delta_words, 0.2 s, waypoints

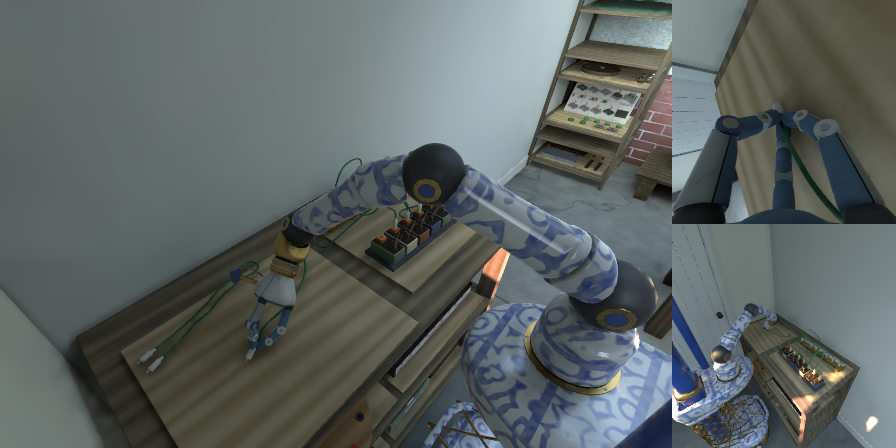R -185 660 434, -36 67 -65, 33 74 59, 1, tips 0 -13 145, 6 2 146, -6 3 146. Base. Camera 1537, -2 63 78, 100 3 0

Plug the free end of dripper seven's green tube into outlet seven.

R up 4 ccw 1 close 1t500508496i487493491m513493491 B500500500
